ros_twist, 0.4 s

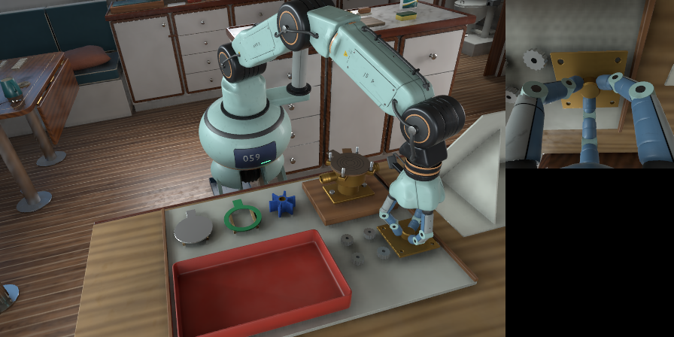R 611 186 39, -1 1 -100, 51 86 0, 19, tips 0 -17 145, 16 9 145, -15 8 145. Base. Camera 1073 -208 593, -81 15 -56, 24 97 -8

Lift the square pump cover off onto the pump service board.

twist: {linear: {x: 0.003, y: 0.000, z: -0.027}, angular: {x: 0.00, y: 0.00, z: 0.00}}
gripper: {position: 0.004}
thumb: {thumb_x: 0.000, thumb_y: 0.000, thumb_z: 0.000}
index: {index_x: 0.000, index_y: 0.000, index_z: 0.000}
middle: {middle_x: 0.001, middle_y: 0.004, middle_z: 0.001}
cmd_vel: {linear: {x: 0.000, y: 0.000}, angular: {z: 0.000}}
